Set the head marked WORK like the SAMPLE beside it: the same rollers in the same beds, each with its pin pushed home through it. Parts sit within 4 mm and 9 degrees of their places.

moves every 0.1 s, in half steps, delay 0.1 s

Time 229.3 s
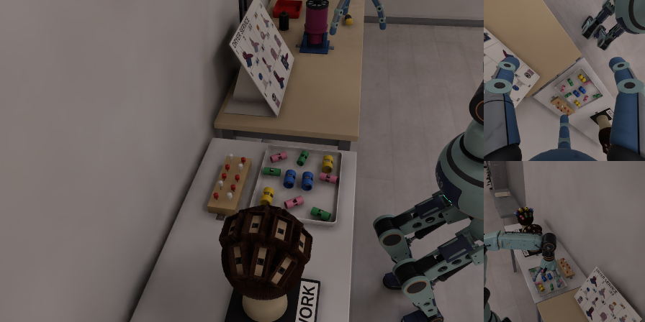C542 R569634548500600499511499401142t500418647i571541647m429541647e638578495

hold
R500494500
R500484500
R500470500
R501458498
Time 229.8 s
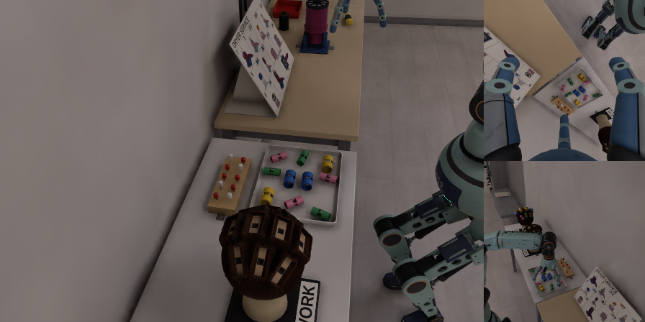C542 R569630548500600499511499401142t500418647i571541647m429541647e638578495

R499450494
R495448490
R487458480
R479472466500500500500
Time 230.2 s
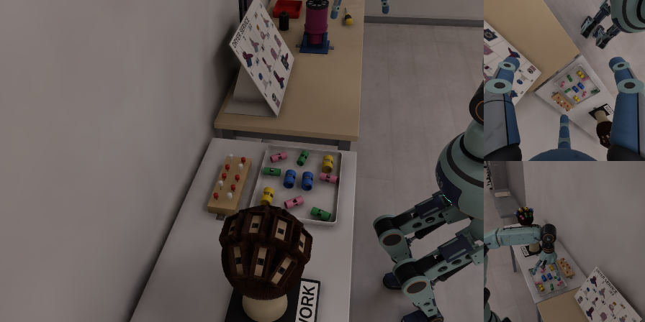C542 R567619544500600500511500401142t500418647i571541647m429541647e637578496

R475484456
R471492452
R473496455
R478498463
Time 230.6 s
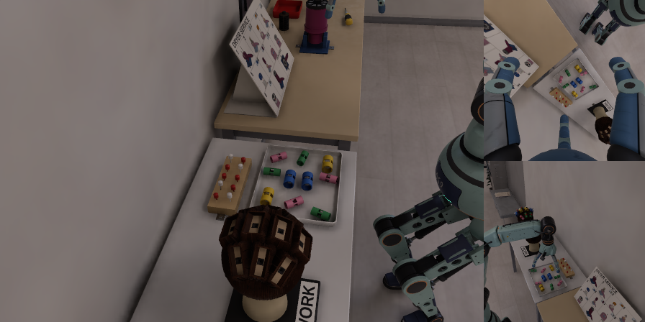C542 R562617535501600500511500401142t500418647i571541647m429541647e636578496

R484500473
R491500485
R495500492
hold
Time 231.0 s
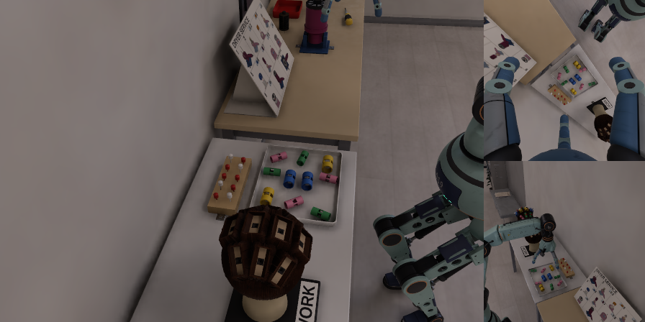C542 R559617531500600500511500401142t500418647i571541647m429541647e635579496

hold
R500500500
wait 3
B503503502
B507507506
B511513511
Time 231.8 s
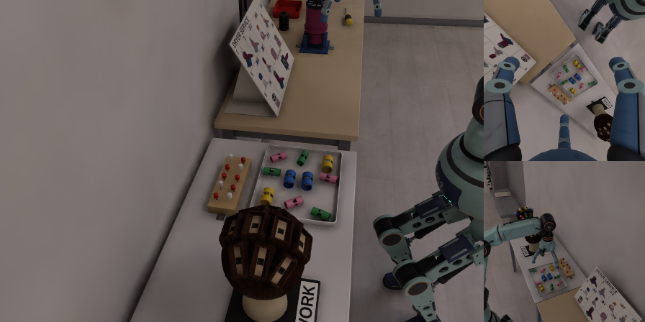C542 R558617529500600500512500401142t500418647i571541647m429541647e634579494

B515517514
B519521518
B522526521
B525530524
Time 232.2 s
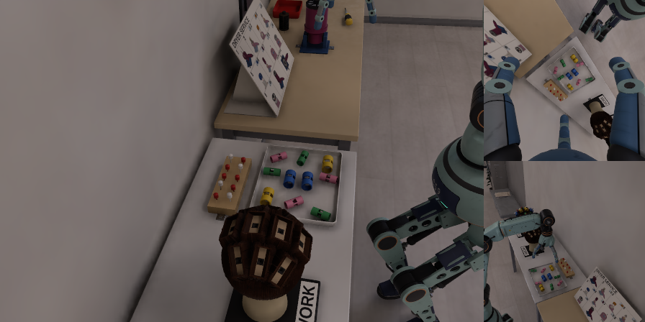C542 R549617514500600500517500402142t500418647i571541647m429541647e628579483

B527532527
B530534529
B531536530
B532538531
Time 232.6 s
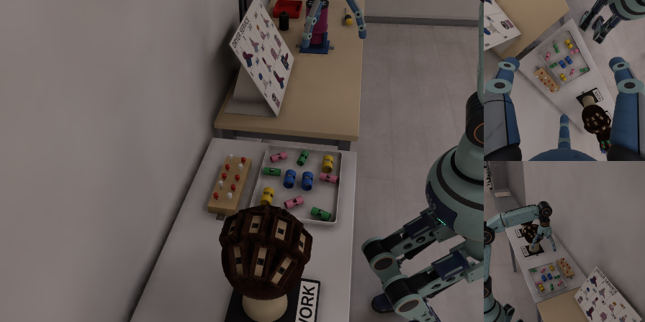C542 R539617492500600500525500403142t500418647i571541647m429541647e618579465

B532538531
B532538531
B531536530
B529534528
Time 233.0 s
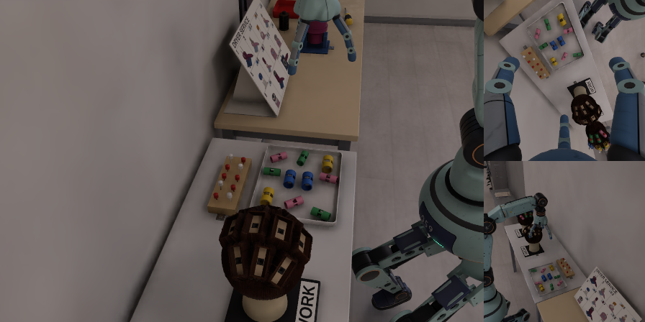C542 R526617459500600500535500406142t500418647i571541647m429541647e609579443

B528532527
B525529524
B522526522
B519523519
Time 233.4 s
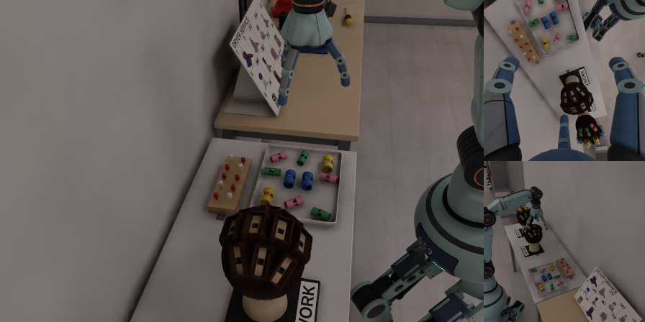C542 R520617438500600500541500409142t500418647i571541647m429541647e603579426

B516518515
B512513511
B508508507
B503504503
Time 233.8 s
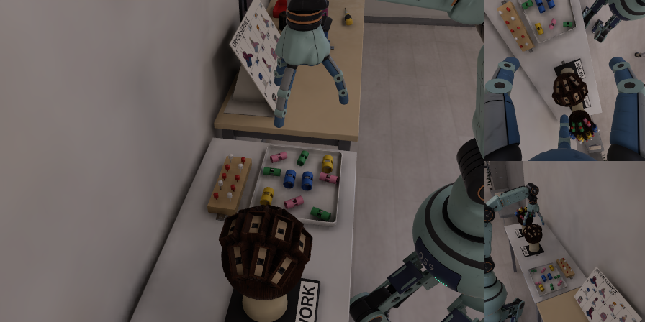C542 R517617424500600500545500411142t500418647i571541647m429541647e601579417

hold
hold
hold
hold
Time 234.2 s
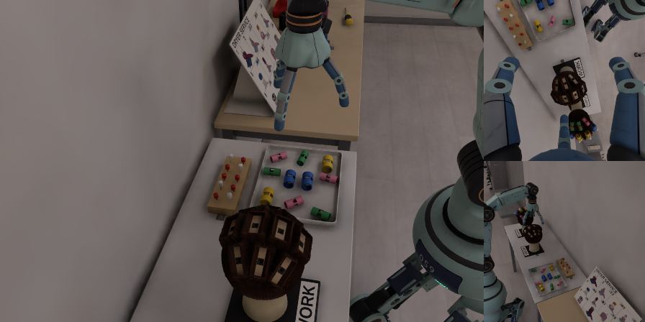C542 R517617423500600500545500411142t500418647i571541647m429541647e601579417

hold
hold
Rt500503500i499499499m501499499
Ri494497501m506497501
Rt500523507i484491505m516491505
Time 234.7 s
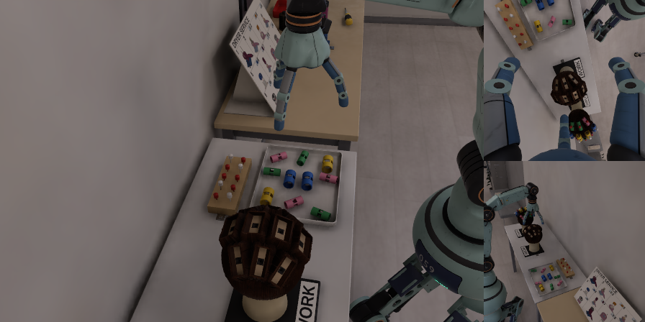C542 R517617423500600500545500411142t500421647i568539647m432539647e601579417

Rt500523506i484491504m516491504
Rt500523505i486492503m514492503
Rt500528501i491495501m509495501
Rt500530497i492496500m508496500
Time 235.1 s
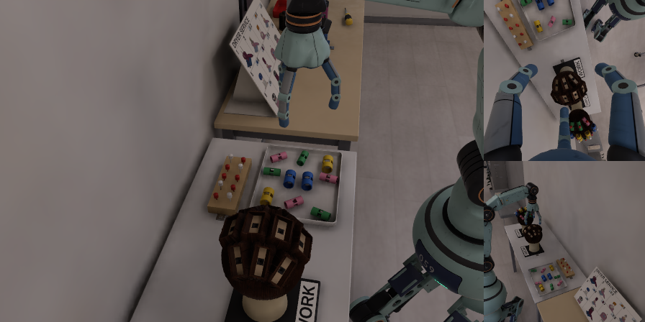C542 R517617423500600500545500411095t500452654i551530651m449530651e601579417

Rt500530494i494496499m506496499
Rt500528490i495497499m505497499
Rt500527488i495497499m505497499
Rt500525485i495497499m505497499
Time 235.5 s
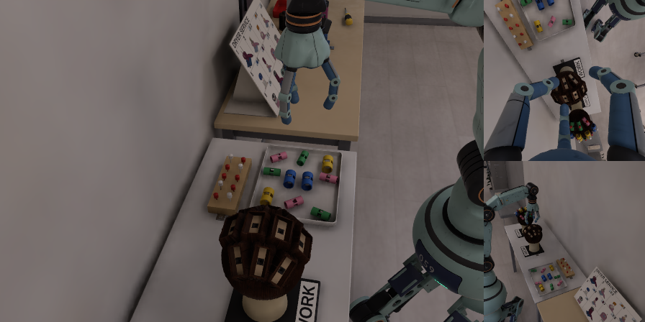C542 R517617423500600500545500411057t500491643i544525650m456525650e601579417

Rt500522482i495497498m505497498
R500502500t500520480i496497498m504498498
R500510504t500516483i496498498m504498498
R501522510t500513486i497498498m503498498
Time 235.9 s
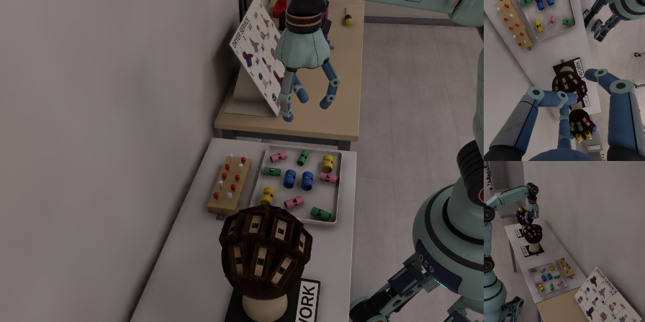C542 R517619424500600500545500411055t500521618i537521647m463522647e601578417

R501538517t500509483
R501552524500502500500t500505491
R502566532t500502495
R500578538t500500497
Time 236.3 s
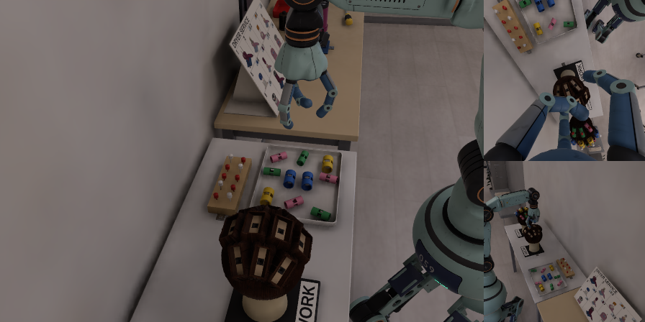C542 R518629429501600500545499411057t500528607i536520646m464521646e603578417

R500588542500502500500
R500592545t500500497
R502592546502502501500t500500496
R502592546502502501500t500500496
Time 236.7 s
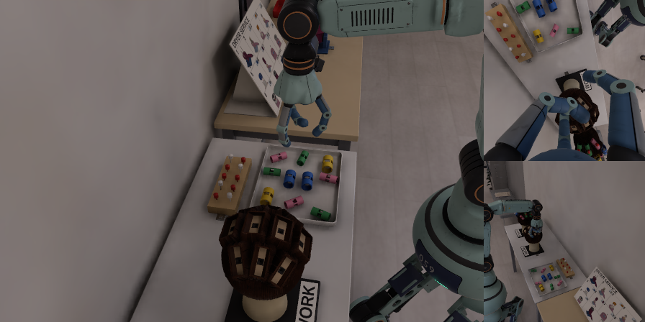C542 R518652440501600499543499410057t500528601i536520646m464521646e602578417

R502592546502504501500
R502592546
R500590545502502501500
R500590545
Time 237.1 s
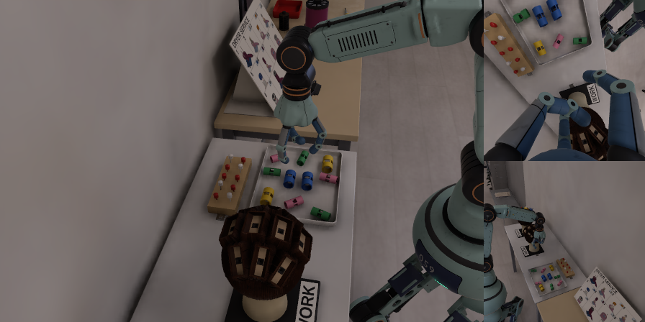C542 R519673450500600500541500409057t500528599i536520646m464521646e596580420

R502590543500502500500t500500501
R502592543500504500500t500500502
R501592540t500501502
R501588536502502501500t500501502
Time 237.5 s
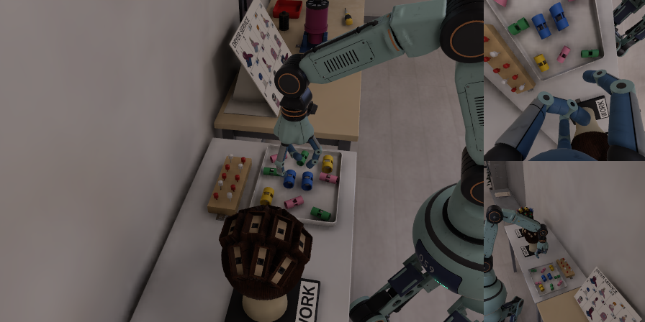C542 R519693459501600499540499408058t500528601i536520646m464521646e587583425

R502576527
R502568520
R502556513
R499542506
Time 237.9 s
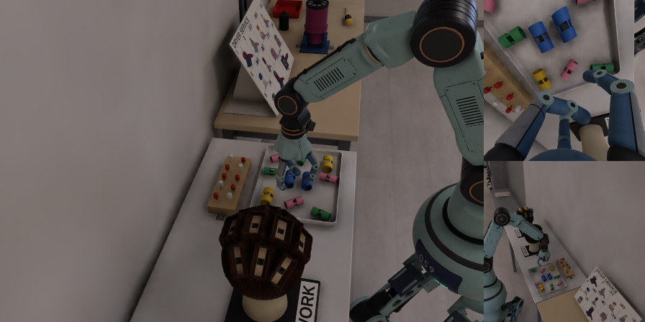C542 R519707463500600500539500408058t500529602i536520646m464521646e578587430

R499530502
R500520500
R501508498500502500500
hold
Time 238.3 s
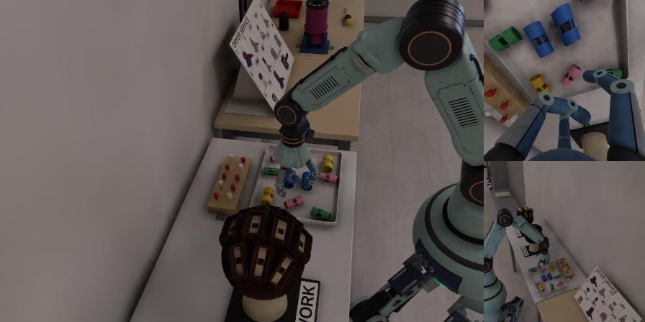C542 R519711463500600500539500408058t500529602i536520646m464521646e576589431

hold
hold
hold
hold
R501512503
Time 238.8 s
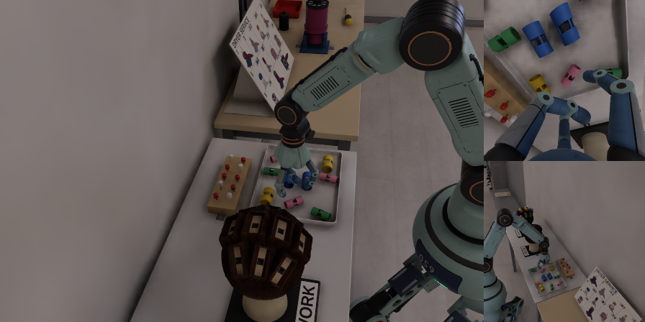C542 R519710463500600500539500408058t500529602i536520646m464521646e576589431

R500524504t500500499
R500534504
R501536503
R499534502t500500501
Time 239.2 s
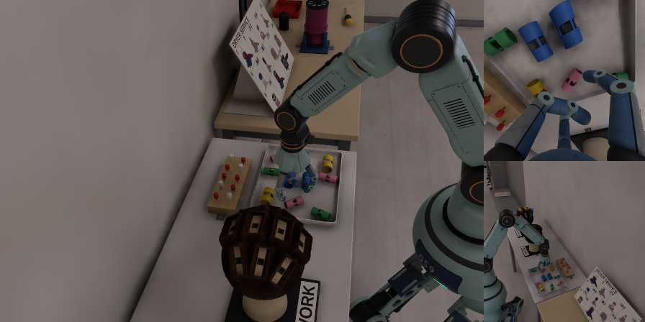C542 R520717464501600500538500408058t500529601i536520646m464521646e572592433

R500526500
R500518500
R500512500
Rt500500499
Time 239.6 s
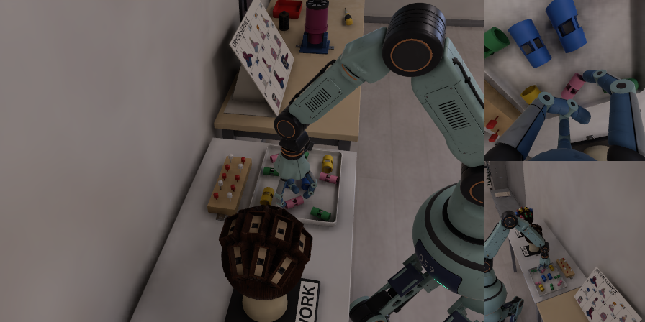C542 R519722464500600500539500408058t500529603i536520646m464521646e570594434

hold
hold
Rt500500501i496498500m504498500
hold
hold
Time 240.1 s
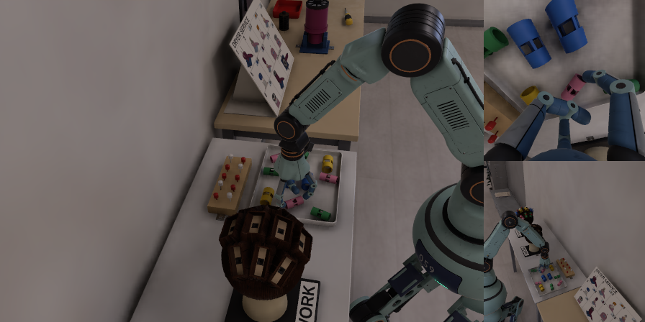C542 R519722464500600500539500408054t500529603i533519646m467519646e570594434

Ri497499500m503499500
Rt500500499i498499500m502499500
hold
Ri497499500m503498500
Rt500500501i496499500
Rm504499500
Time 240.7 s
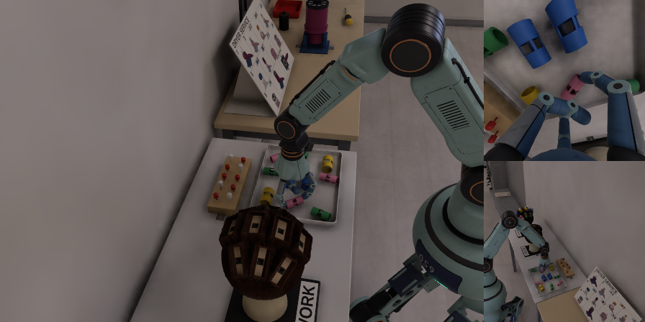C542 R519722464500600500539500408052t500529602i532518647m468518647e570594434

hold
Ri496499499m505500499
Rt500499499m505501499
R500498500
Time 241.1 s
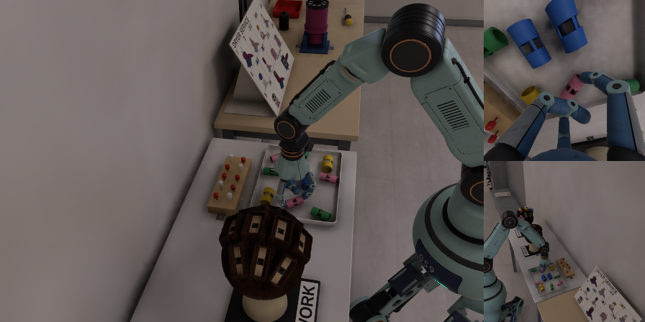C542 R519722464500600500539500408051t500529602i531518647m469518647e570594434

R500488500
R500476500
R501456498502498501500
R503440495505496503500
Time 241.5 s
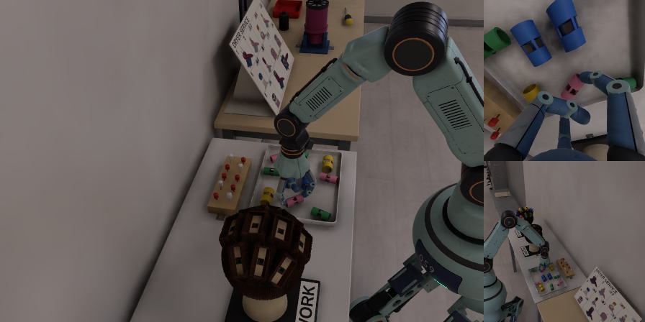C542 R519716464500600500539500408050t500528602i532517647m469519647e573591432

R507424481510494504500
R511412467513492501500
R517410454516490501500
R519412443516490501500
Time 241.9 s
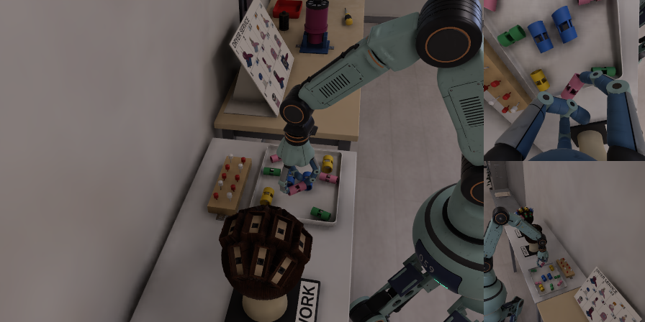C542 R522698457497599510544510411050t500528602i532517647m469519647e588583423

R519416434518490502500
R516422428518488502500
R517428423519488500500
R515432418522488499500
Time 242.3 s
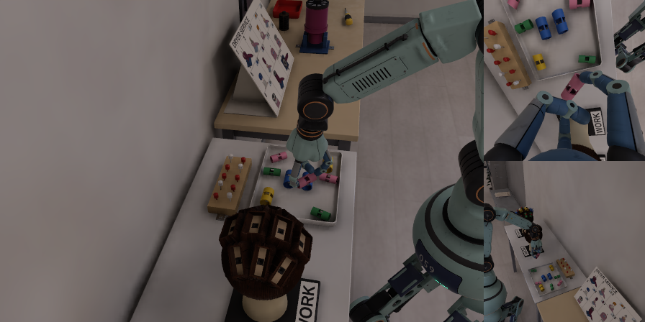C542 R525680442495597524552524418050t500528602i532517647m469519647e606578416

R512438416521488501500
R510442412519488500500
R506446407520486498500
R503452403523488498500
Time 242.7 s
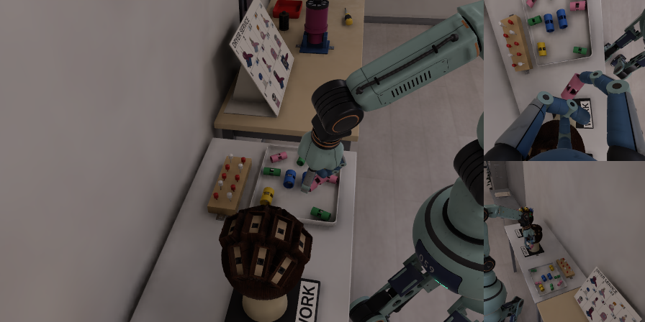C542 R528666423491591539560537429050t500528602i532517647m469519647e613576417

R500458401523488498500
R498462397521488496500
R496468396521488496500
R490472395522488495500
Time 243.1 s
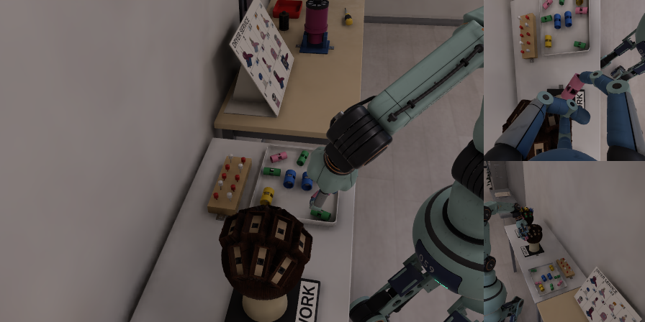C542 R527658404488585552565546440050t500528602i532517647m469519647e605578414

R485480395522490495500
R481486394522492495500
R475494395520492494500
R469502394520490494500
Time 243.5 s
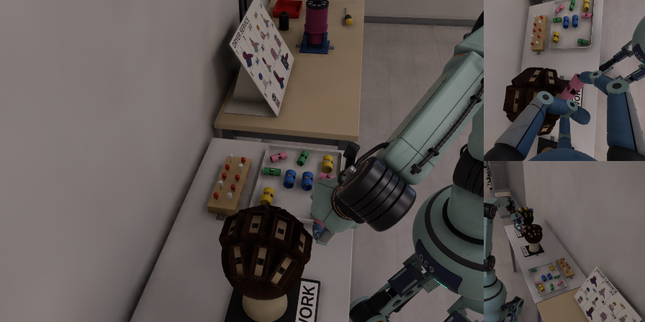C542 R524653381486575565571553454050t500528602i532517647m469519647e591586398

R463510400519490495500
R460518409517492496500
R458526427515494495500
R459530444512496496500
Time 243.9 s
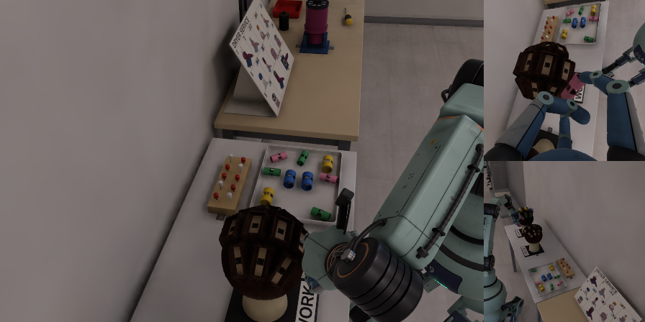C542 R516654360484566574575557466050t500528602i532517647m469519647e580600379

R463532468508496498500
R470530491506496499500
R480522506504498500500
R489514510
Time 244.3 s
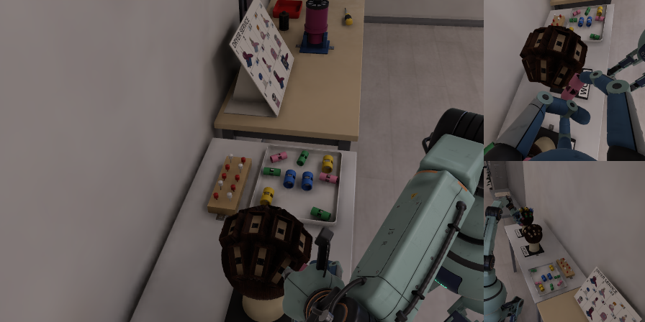C542 R509661355484561578577557471050t500528602i532517647m469519647e574609373

hold
hold
hold
hold
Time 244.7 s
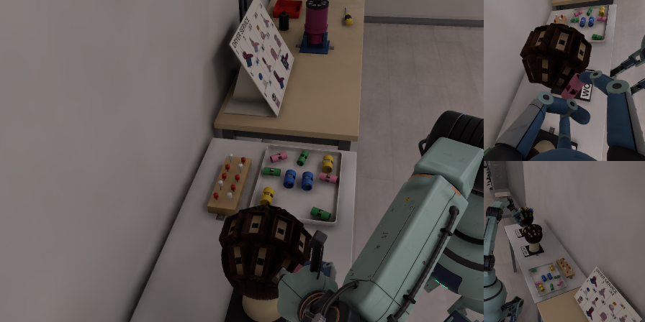C542 R508662356483561578577558471050t500528602i532517647m469519647e574609373

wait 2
R494502506
R489502510498502499500
R486500510
R486500510498502499500
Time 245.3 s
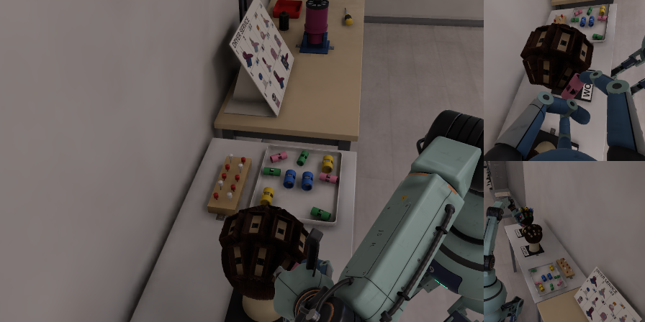C542 R506662357484561577576557470050t500528602i532517647m469519647e573609374

R491502511
R494506510
R495506509
R496506507
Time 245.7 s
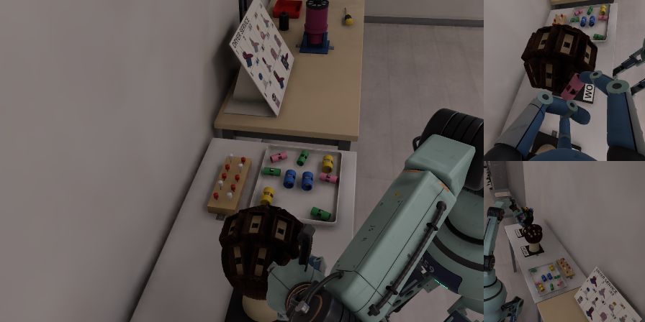C542 R505663359485562577576557469050t500528602i532517647m469519647e572609375

R496506502
R496504500
hold
hold
